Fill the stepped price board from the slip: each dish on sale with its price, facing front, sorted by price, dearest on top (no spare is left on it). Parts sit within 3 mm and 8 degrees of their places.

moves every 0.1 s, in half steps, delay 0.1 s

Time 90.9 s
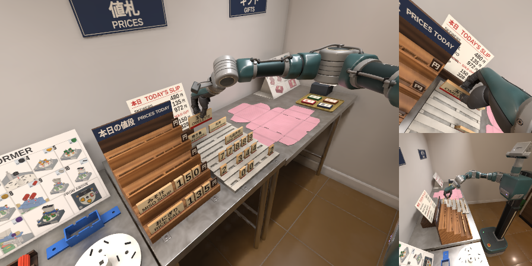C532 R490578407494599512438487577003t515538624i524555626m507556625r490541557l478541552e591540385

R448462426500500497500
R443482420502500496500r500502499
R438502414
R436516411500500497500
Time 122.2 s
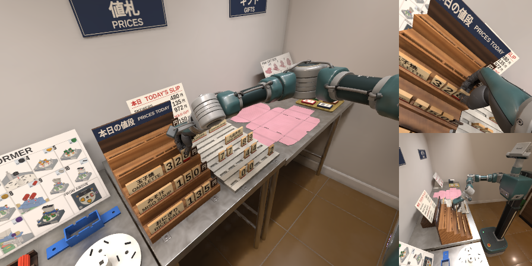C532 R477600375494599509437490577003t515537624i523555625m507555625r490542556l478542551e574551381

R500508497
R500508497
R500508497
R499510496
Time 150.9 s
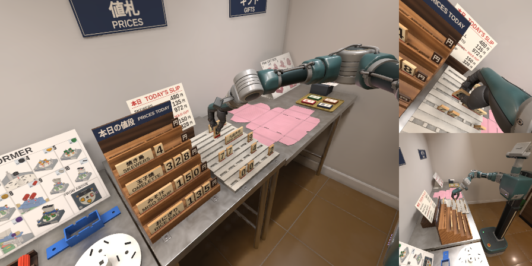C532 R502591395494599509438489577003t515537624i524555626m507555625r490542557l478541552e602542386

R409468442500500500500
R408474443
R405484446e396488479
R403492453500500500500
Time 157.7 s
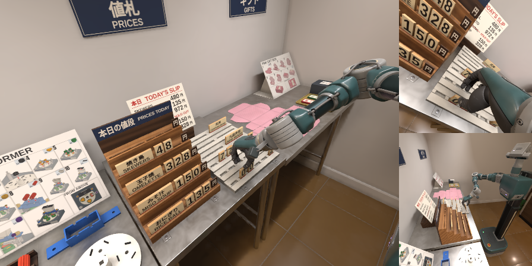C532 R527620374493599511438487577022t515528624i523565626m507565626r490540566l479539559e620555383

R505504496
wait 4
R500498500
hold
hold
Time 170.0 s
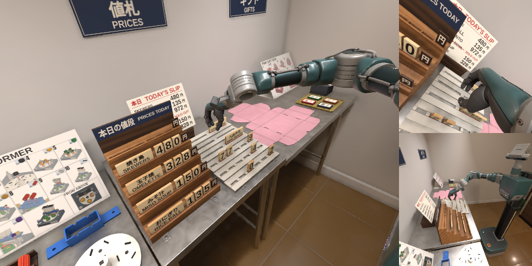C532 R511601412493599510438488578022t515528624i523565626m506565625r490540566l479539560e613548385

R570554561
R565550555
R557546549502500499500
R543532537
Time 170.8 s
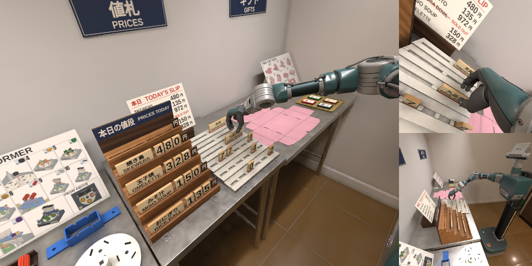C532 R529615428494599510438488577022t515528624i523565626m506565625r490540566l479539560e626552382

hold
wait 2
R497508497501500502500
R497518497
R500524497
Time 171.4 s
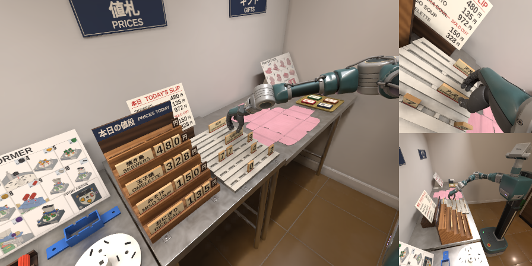C532 R529617428493599511438487577022t515528624i523565626m506565625r490540566l479539560e626553382

R500522497t500503500i500497500m500498500
R500514497t500502500i500499500m500499500
Rt501507498i500496499m500497499r500500499l500500499
Rt500502500i500497500m500497500r500500501l500499500
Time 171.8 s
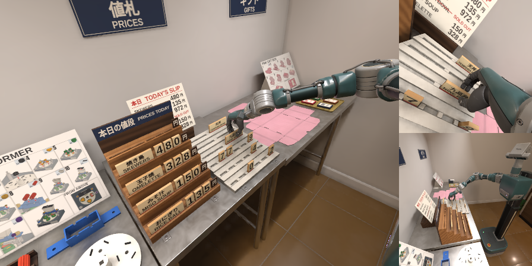C532 R529621428493599511438487577018t515531624i523563625m506564625r490540566l479539560e625555381

Rt500504499i500497499m500498499r500500499l500500499
Rt499498501i500499500m500500501r500500501l500500501
Rt500502501i500496501m500496501
Rt500502501i500497501m500497501
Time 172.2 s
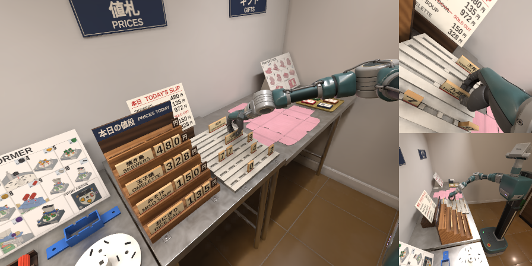C532 R529621428493599511438487577013t515533624i523560625m506562625r490540566l479539560e625555382

Rt500504500i500495500m500495500
Rt500505500i500493500m500494500r500500499
Rt500503500i500496500
Rt500503499i500496498m500499499
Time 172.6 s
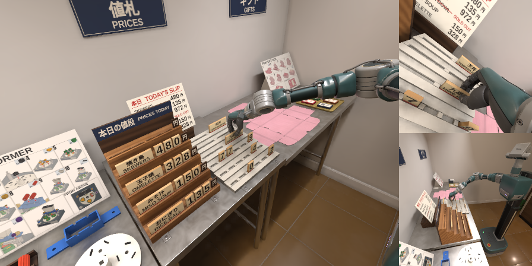C532 R529620428493599511438487577005t515536625i524555627m506556626r490540566l479539560e625555382

Rt501510496i499494497m500497497r500500499l500500498
Rt502518494i498494497m500495497r500500497l501500497
R500498497t502521492i498494496m500494497
R499480496r500500497l501501497e501486502
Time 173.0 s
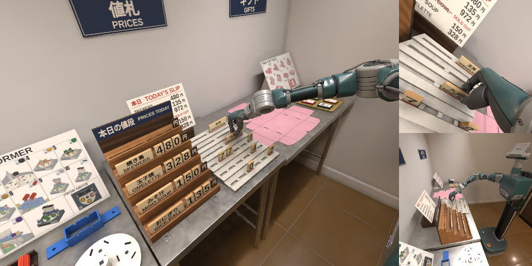C532 R529620428493599511438487577003t515535625i524553626m506554624r490540564l479539558e625555382

R495460494t502519493i498492496m499494497r500500497
R480442485t502517494i498490496r500500497l500500498
R464434475m499492496r500500497l500500498
R448426467503500500500
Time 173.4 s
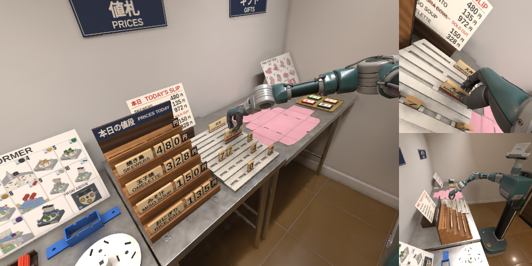C532 R526612427493599511438487578003t515537624i524555626m506555625r490540560l479540555e624550382

R439424462r500501497l500501498
R435422460503500500500e450474512
R429424457504498502500e445468511
R425428452506498501500r500501499l500501498
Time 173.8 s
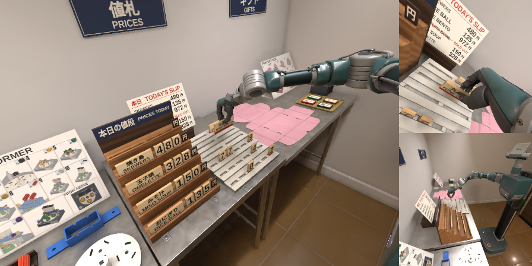C532 R511593418492599513438485577003t515537624i524554626m506555625r490541557l479541553e613545385

R424434451506500501500
R420438449507500502500
R418444446507500502500r499501499e416474498
R418452440507500502500e415476494
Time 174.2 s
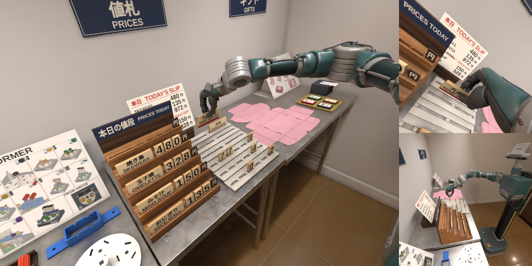C532 R496581409491598517438481576003t515537624i524554626m506555625r490542557l478542551e597539386

R417460436507500502500e413478488
R416470431507500502500e412486484
R415478430507500502500e406486476
R414486428507500502500
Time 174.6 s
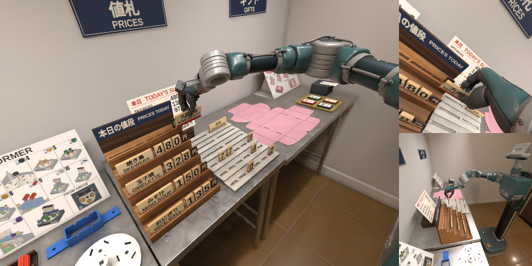C532 R475573394490597522438476575003t515537624i524554626m506555625r490542556l478542551e577535382

R414492428
R412496430504500502500
R410502434505500503500e409500450
R408506438505498503500e411500444
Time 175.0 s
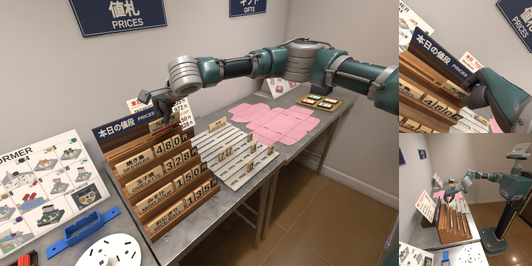C532 R458572381489596525439474574003t515537624i524554626m506555625r490542556l478542551e556535373

R408510443504498502500e413508437
R414516448503500500500e419512432
R424516456
R445512470
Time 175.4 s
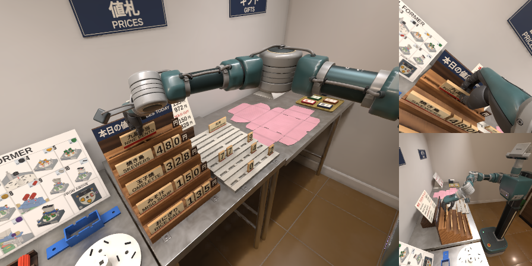C532 R438575370488596527438472574003t515537624i524554626m506555625r490542556l478542551e539536359

R466508481
R485504491
hold
hold
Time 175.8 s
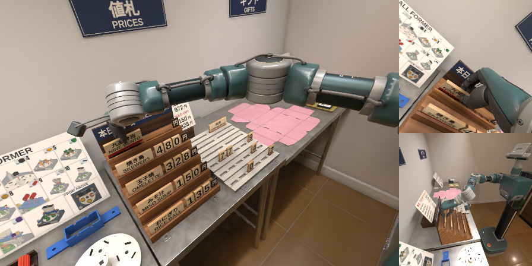C532 R431577367488596527439472574003t515537624i524554626m506555625r490542556l478542551e535538354

hold
hold
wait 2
R504500499
Rt503517494r500501500
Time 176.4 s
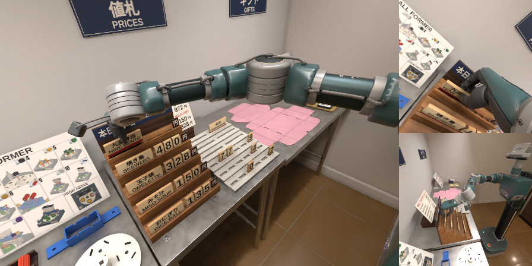C532 R432577367488595527439471573003t515537624i524554626m506555625r490542556l478542551e535538354

hold
hold
R500498497502500499500
R499498498503502497500
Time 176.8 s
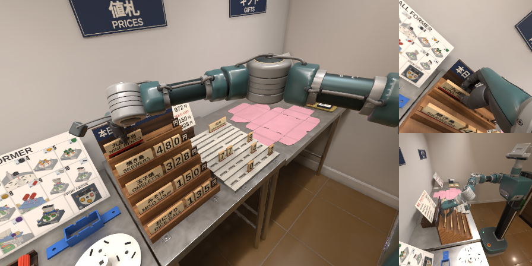C532 R432577367488595527439471573003t515537624i524554626m506555625r490543556l478542551e535538354

R499498498505504496500
R499500498505504496500
R500500500503504497500
R502498499
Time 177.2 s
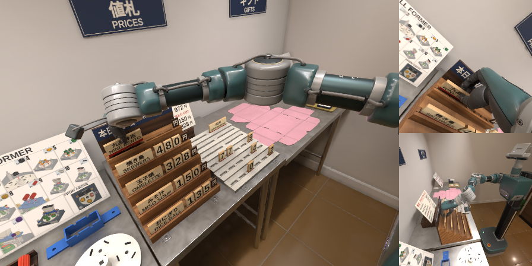C532 R431577367491595530440471574003t515537624i524554626m506555625r490543556l478542551e533538351

R502500499
R503504497
R503506497
R502506499
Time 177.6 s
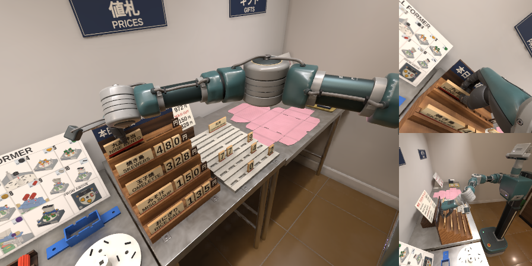C532 R431578367492595531440471574003t515537624i524554626m506555625r490543556l478542551e533538351

R502506499
R500508497
R500506497
R499502496
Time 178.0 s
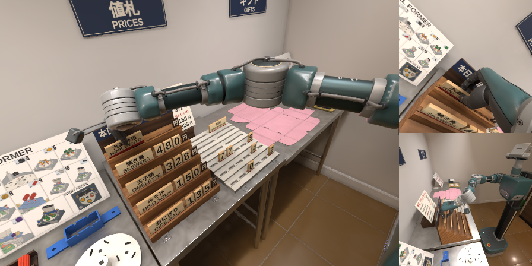C532 R431580367492595530440471575003t515537624i524554626m506555625r490543556l478542551e533539351

R500500497500500503500
R504504499497500505500
R504506502496500508500
R501506504500500510500
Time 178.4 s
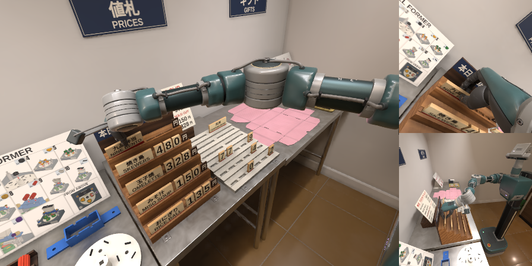C532 R431580367490595529441471575003t515537624i524554626m506555625r490543556l478542551e534540353

R499506506503498510500
R501510504503500507500
R501512502
R502500499500500500500
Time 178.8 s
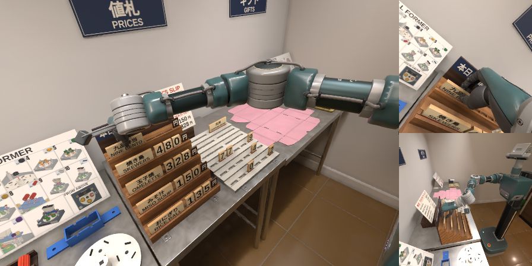C532 R431581368483594531443465574003t515537624i524554626m506555625r490543556l478542551e535542355

R500498500
hold
hold
hold
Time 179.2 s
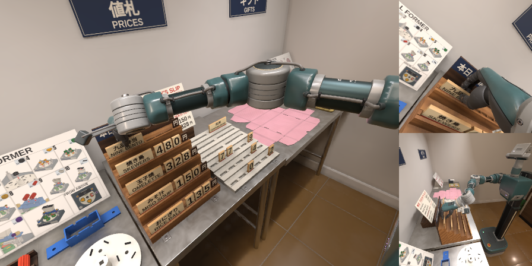C532 R431581368484594530442466574003t515537624i524554626m506555625r490543556l478542551e535541355

R500500500501500502500
Rt503515495i498491497m499493497
R500500500501500502500t501506498i499496499m500497499
Rt500499500i499500500m501500500
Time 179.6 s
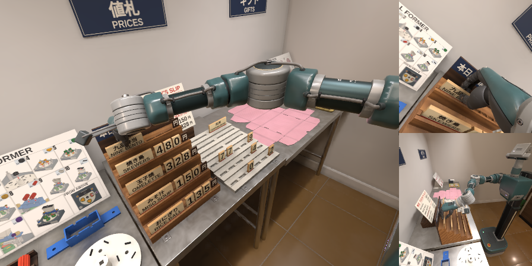C532 R431581368483594530442466574003t515537624i525555626m506556625r490543556l478542551e535541355

Rt500499500i500501500m500501500
Rt500499500i500502500m500502500
Rt500498500i500502500m500502500
Rt500496499i500504499m500504499
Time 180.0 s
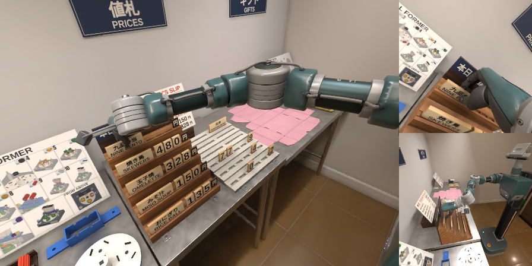C532 R431581369483594531443465574008t515535624i524557626m507558625r490543556l478542551e535542355

Rt500497500
Rt500499500i500504500m500502500r500499502l500498504
Rr500498506l500499503
Ri499501500r500499504l501498506
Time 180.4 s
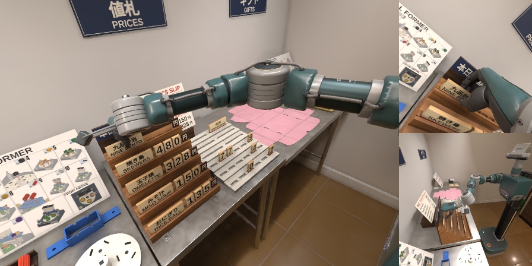C532 R431581369483594531443465574015t515532624i524561626m507561625r490542558l478540553e535542355

R500484497l501499504
R502468496r500500502l500500503
R515462503l500500502
R533468512t500498500i500502500m500502500r500500502
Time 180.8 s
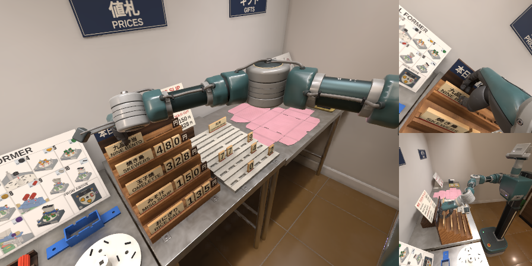C532 R431577368483594531442465574014t515532624i523561626m507561625r490541562l478539558e536539356

R557478526499500498500t500496500i500504500m500504500r500500502l501500501
R576490534r500500502l501500501e565488561
R593504538496500498500e577492566
R600514540495500497500r500499501
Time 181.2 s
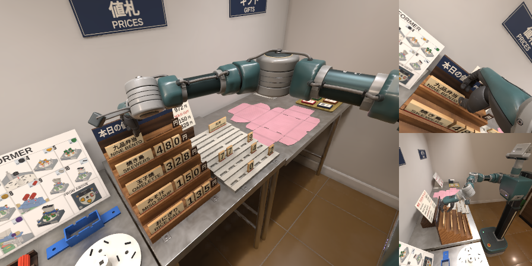C532 R447574375483594530442466574022t515528624i523565626m507565625r490541565l479539559e549537368

R601522542495500497500r500499501
R598528542495498497500
R595534541495498497500r500500501e592516544
R594536543493500498500e597512537
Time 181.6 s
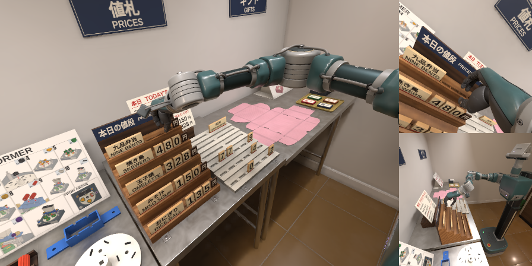C532 R466579384485595526441470575022t515528624i523565626m507565625r490540566l479539559e570540380

R594538543492500496500
R592538544493500495500
R590538545493500495500
R589542546493498495500e596514510
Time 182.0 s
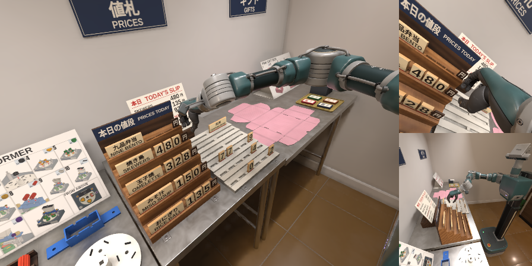C532 R487587394487597522440475576022t515528624i523565626m507565625r490540566l479539559e592544385

R588544545493498495500e596508505
R588542545493500495500
R589544546495500497500
R589542546493500498500
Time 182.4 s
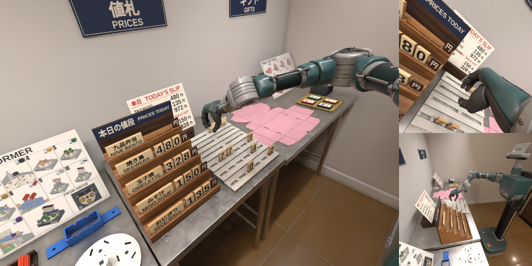C532 R506597404490598517439481577022t515528624i523565626m507565625r490540566l479539559e612547385

R589542546493500498500
R589542546496500498500e579504480
R589544546497500497500e572502478
R586544546497500497500e568502476
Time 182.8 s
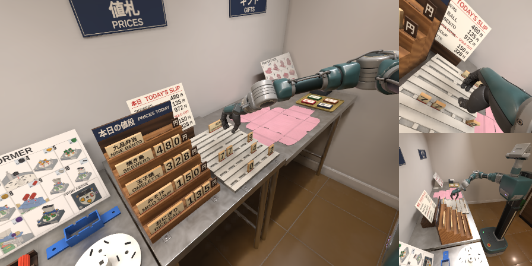C532 R529608416491599513438485577022t515528624i523565626m507565625r490540566l479539559e630548381

R581542543
R574536538
R557526529500500500500
R537516517
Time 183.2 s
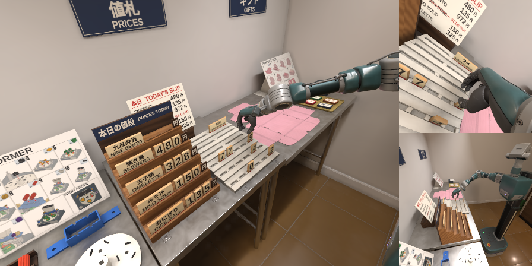C532 R544615424492599512438486577022t515528624i523565626m507565625r490540566l479539559e640549376

R516508507
R506502501
hold
hold
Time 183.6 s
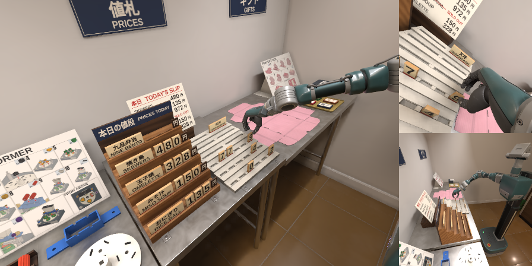C532 R547617426492599512438486577022t515528624i523565626m507565625r490540566l479539559e642549375

hold
hold
R497498497
hold
R497498497
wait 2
R499508496499500498500
R499520493
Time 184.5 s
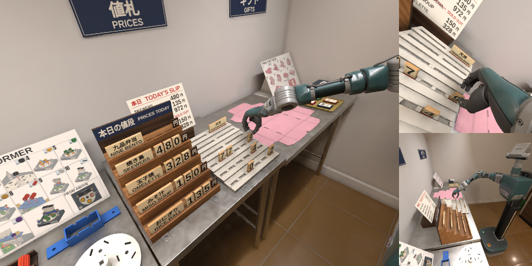C532 R547617426492599511438486577022t515528624i523565626m507565625r490540566l479539559e641550375

R501524494499498498500
R502522496t500502500i500497500m500497500
R500514497500500500500t500504500i500496500m500496500
Rt500501500i500499500m499500500
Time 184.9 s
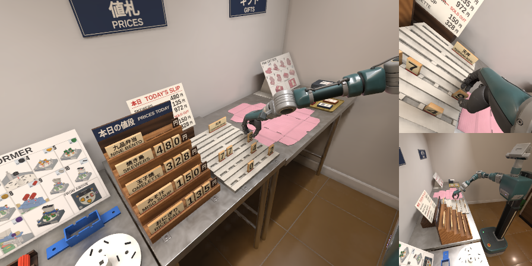C532 R547622425493599510437488577020t515529624i523564626m507564625r490540566l479539559e640551376

Rt501505499i500497499m500498499r500500499
R500498497t500501500i500498500m500498500r500499500
Rt500503500i500495500m500496500r500499500
Ri500496500m500496500r500500501
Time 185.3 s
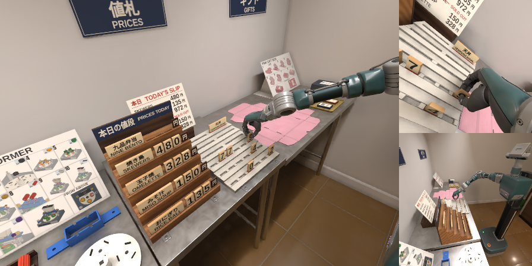C532 R547623425493599510438487577013t515533624i523560626m506560625r490540566l479539559e640551376

Rt500503501i500495500m500496501r500501500
Rt500503500i500495500m500496500
Rt500504500i500495500m500495500
Rt500501500i500499500m500494500
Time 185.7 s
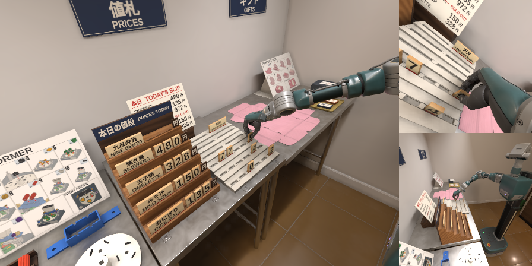C532 R547623425493599510438487577006t515535625i524555626m506556626r490540566l479539559e640551376

Rt500505499i499497499m500498499
Rt501513496i499495498m499497497r500500498l500500498
Rt502519493i498492497m499494496r500500497
Ri498491496m499493496r500500497l501500497
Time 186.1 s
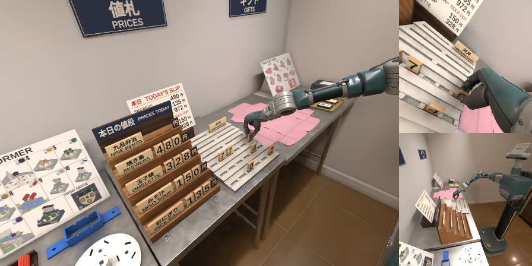C532 R547623425493599510438488577003t515536624i524554626m506555625r490540564l479539558e640551376

R499488496t502517494i498490496m500492496r500500497
R496466495r500500497l501501498
R485446491r500500497l500500498
R466436481r500500497l500500498e486482509
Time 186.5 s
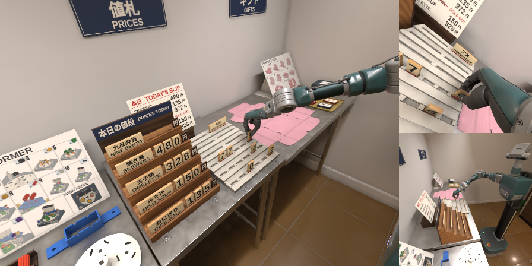C532 R545615424493599510438487577003t515537624i524554626m507555625r490540560l479540555e641550376

R445436470501500502500e471482515
R428434465504500502500r500501497l500501498e459488520
R419434460504500502500e449488523
R416438457504500502500e442486524
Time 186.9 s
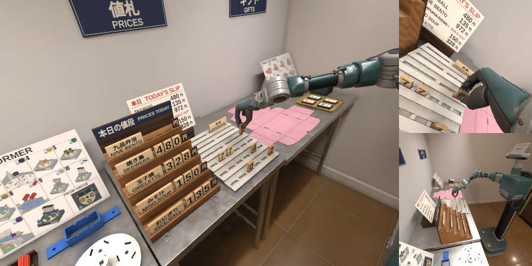C532 R531603418491599512438485577003t515537624i524554626m507555625r490541557l479540553e632546380

R414440457504500505500r499501499l500501499e434482523
R414444457504500505500
R412446455505500503500
R412448455505500503500r500501499l500501499
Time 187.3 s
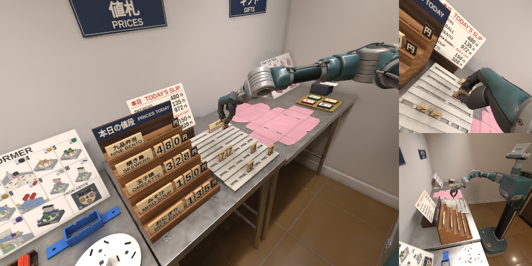C532 R512590409489598515438481576003t515537624i524554626m507555625r490542557l478541552e616543384

R411448454507500505500
R410452452507500505500e411482505
R409458450505500503500e406476499
R406462450505500503500
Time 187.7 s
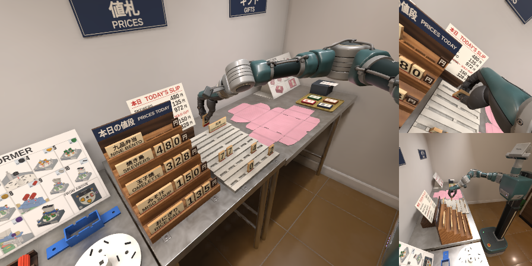C532 R490579398485597520439475576003t515537624i524554626m507555625r490542556l478542551e597539386

R406468450504500505500
R403472450505500506500
R403484450e402492474
R401494451504500502500e401494467
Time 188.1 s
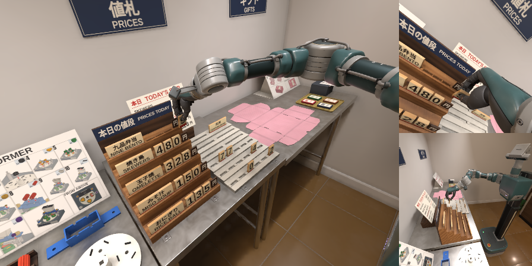C532 R471575390483596522440472575003t515537624i524554626m507555625r490542556l478542551e575537382

R405502456504500502500e405502461
R412514461503500503500e416510460
R429516473
R452512482
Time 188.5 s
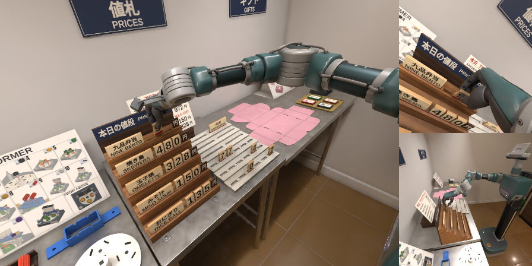C532 R452577382482596523440471575003t515537624i524554626m507555625r490542556l478542551e557538373

R474506490
R491504495
hold
hold
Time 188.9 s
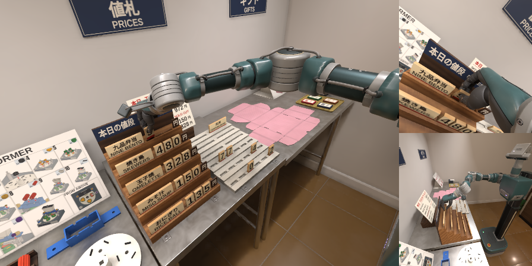C532 R448578381482595523441470575003t515537624i524554626m507555625r490542556l478542551e553539371

hold
hold
Rt503518493r500501500
R500500497498504501500
R499504498497506503500
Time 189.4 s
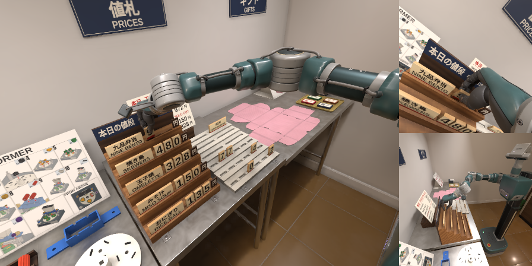C532 R448578381481596523441470575003t516537624i524554626m507555625r490543556l478542551e553539371

R497506497497504503500
R499508498
R499510498503500503500
R499510498507500505500
